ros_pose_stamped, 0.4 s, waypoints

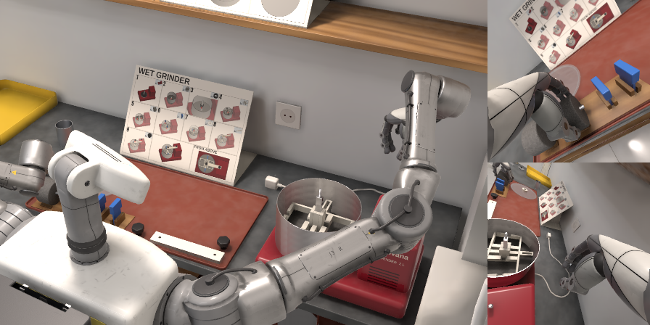R 775 -353 320, 0 0 -100, 53 85 0, 20, tips 16 33 134, 26 69 135, 7 69 135, -11 43 72. L 493 472 61, -2 0 -100, -100 -7 2, 67, tips 12 -9 134, 26 -92 135, 7 -92 135, -11 -44 67. Base. Camera -511 -596 1197, 72 37 -59, 46 -89 1
right_pose: {position: {x: 0.7755, y: -0.3531, z: 0.3196}, orientation: {x: 0.274, y: 0.962, z: -0.001, w: 0.001}}
right_gripper: {position: 0.0196}
right_thumb: {thumb_x: 0.0156, thumb_y: 0.0328, thumb_z: 0.1342}
right_index: {index_x: 0.0256, index_y: 0.0685, index_z: 0.1353}
right_middle: {middle_x: 0.0072, middle_y: 0.0687, middle_z: 0.1352}
right_ring: {ring_x: -0.0110, ring_y: 0.0433, ring_z: 0.0716}
left_pose: {position: {x: 0.4934, y: 0.4717, z: 0.0611}, orientation: {x: 0.732, y: -0.681, z: -0.010, w: 0.006}}
left_gripper: {position: 0.0666}
left_thumb: {thumb_x: 0.0117, thumb_y: -0.0089, thumb_z: 0.1341}
left_index: {index_x: 0.0257, index_y: -0.0916, index_z: 0.1354}
left_middle: {middle_x: 0.0067, middle_y: -0.0917, middle_z: 0.1350}
left_ring: {ring_x: -0.0110, ring_y: -0.0438, ring_z: 0.0670}
base: {forward: 0.0000, left: 0.0000, turn_left: 0.000}

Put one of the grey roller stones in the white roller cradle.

right_pose: {position: {x: 0.7757, y: -0.3531, z: 0.3195}, orientation: {x: 0.274, y: 0.962, z: -0.001, w: 0.000}}
right_thumb: {thumb_x: 0.0162, thumb_y: 0.0328, thumb_z: 0.1343}
right_index: {index_x: 0.0256, index_y: 0.0693, index_z: 0.1353}
right_middle: {middle_x: 0.0071, middle_y: 0.0691, middle_z: 0.1352}
left_pose: {position: {x: 0.4935, y: 0.4717, z: 0.0639}, orientation: {x: 0.732, y: -0.681, z: -0.010, w: 0.007}}
left_gripper: {position: 0.0515}
left_thumb: {thumb_x: 0.0137, thumb_y: -0.0458, thumb_z: 0.1271}
left_index: {index_x: 0.0237, index_y: -0.0719, index_z: 0.1336}
left_middle: {middle_x: 0.0061, middle_y: -0.0729, middle_z: 0.1312}
left_ring: {ring_x: -0.0110, ring_y: -0.0448, ring_z: 0.0629}
